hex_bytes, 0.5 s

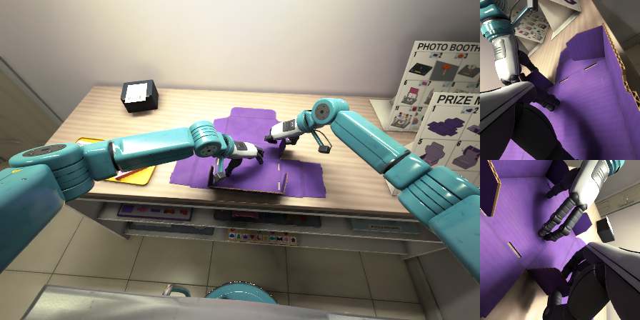R 142 532 457, 10 94 32, -99 5 14, 13, tips 17 27 106, 17 66 108, 6 44 74. L 16 549 368, 0 100 9, -90 4 -43, 96, tips 16 16 121, 21 -106 124, 4 -106 125. Base. Head 5 54. Camera 563, 0 81 58, 100 0 0

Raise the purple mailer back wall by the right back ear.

7FC7FA80D8067F47FDDDF80681A8008037E87F58008008008008008008008008000D57F27F68038008008007F97ED7F6800800800800800
